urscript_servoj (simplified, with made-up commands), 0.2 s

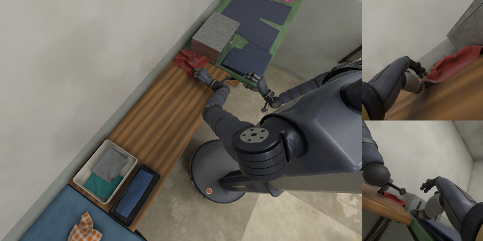R joints 10 58 -84 92 71 81 -28, 383 -253 82, 89 29 -34, 32 11 94, 60, tips 15 9 124, 24 84 125, 7 84 125, -10 40 66, -22 39 60. L joints 39 -12 -92 39 -44 -81 120, 607 -39 32, 72 23 -65, -62 -20 -76, 12, tips 15 -33 124, 23 -60 125, 6 -60 125, -10 -40 66, -21 -39 60. Torso joints 797. Base. Camera 121 445 876, 29 -25 -92, -54 -84 7
right: servoj([0.1700, 1.0046, -1.4722, 1.6059, 1.2446, 1.4224, -0.4884])
right: rq_move(96)
right: set_thumb([0.015, 0.009, 0.124])
right: set_index([0.024, 0.084, 0.125])
right: set_middle([0.007, 0.084, 0.125])
right: set_ring([-0.010, 0.040, 0.066])
right: set_little([-0.022, 0.039, 0.060])
left: servoj([0.6759, -0.2083, -1.6046, 0.6788, -0.7699, -1.4132, 2.0959])
left: rq_move(222)
left: set_thumb([0.015, -0.033, 0.124])
left: set_index([0.023, -0.060, 0.125])
left: set_middle([0.006, -0.060, 0.125])
left: set_ring([-0.010, -0.040, 0.066])
left: set_little([-0.021, -0.039, 0.060])
set_torso([0.797])
set_base([0.000, 0.000, 0.0000])

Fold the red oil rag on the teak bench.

right: servoj([0.1702, 1.0063, -1.4720, 1.6086, 1.2450, 1.4214, -0.4897])
right: set_index([0.024, 0.083, 0.125])
right: set_little([-0.021, 0.039, 0.060])
left: servoj([0.7052, -0.2094, -1.6793, 0.6815, -0.6902, -1.4328, 2.1161])
left: rq_move(232)
left: set_thumb([0.015, -0.035, 0.124])
left: set_index([0.023, -0.058, 0.125])
left: set_middle([0.006, -0.058, 0.125])
left: set_ring([-0.011, -0.040, 0.066])
